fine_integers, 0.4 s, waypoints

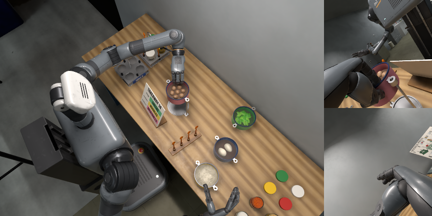R 342 -440 280, 63 76 16, 72 -65 26, 96, tips 17 -13 122, 29 106 124, 6 107 125, -18 107 121. L 501 116 197, -23 -31 -92, 49 78 -39, 0, tips 17 -35 123, 24 -51 124, 6 -50 123, -13 -56 120. Camera 169 -434 1297, 16 38 -91, 84 -54 -8
34152,-44025,28016,-14944,-9653,-19974,9600,1682,-1268,12194,2905,10594,12350,560,10699,12462,-1797,10678,12109,50085,11564,19708,-8184,-28336,5565,0,1697,-3522,12281,2378,-5051,12445,560,-5025,12275,-1339,-5600,12036

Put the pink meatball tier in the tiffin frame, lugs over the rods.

34135,-44025,28018,-14954,-9646,-19984,9600,1682,-1267,12195,2905,10594,12350,560,10697,12462,-1797,10676,12109,50021,11552,13687,-8180,-28310,5637,0,1999,-5981,11282,2278,-3255,11546,560,-4526,12076,-1341,-5241,11916
